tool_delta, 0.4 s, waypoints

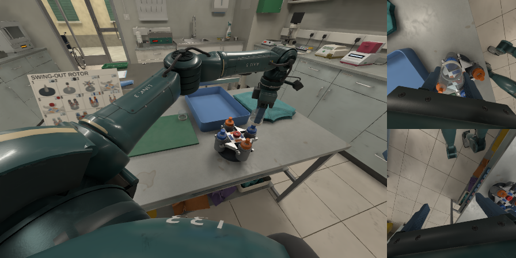R 351 154 86, 0 100 0, -82 0 57, 110. L 259 302 428, 0 100 1, -37 1 -93, 52. Base. Head 35 41. Camera 486, 0 66 76, 100 0 0

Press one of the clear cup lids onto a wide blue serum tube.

L500499546500500500490 B500500500 E500500
